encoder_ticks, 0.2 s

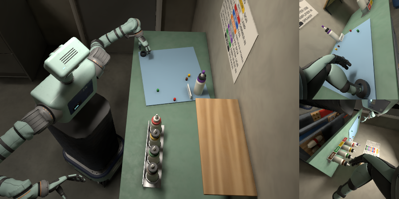R joints -30 78 53 122 146 -59 -95, 405 -377 247, 84 9 -53, -11 99 0, 81, tips 13 -10 103, 18 89 104, 3 90 105. L joints -37 35 74 104 127 -110 -15, 110 613 70, 1 0 -100, -99 14 -1, 58, tips 13 -4 104, 20 -75 105, 5 -75 106. Torso joints 204. Base. Camera 792 -420 1306, -29 47 -83, 85 53 0
1704,2941,2648,3433,3715,1380,969,81,13,-10,103,18,89,104,3,90,105,1627,2441,2893,3236,3498,794,1873,58,13,-4,104,20,-75,105,5,-75,106,204,0,0,2048

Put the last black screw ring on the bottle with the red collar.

1704,2941,2648,3433,3714,1380,969,81,13,-10,103,18,89,104,3,90,105,1624,2427,2912,3210,3468,807,1868,58,13,-4,104,20,-75,105,5,-75,106,204,0,0,2048
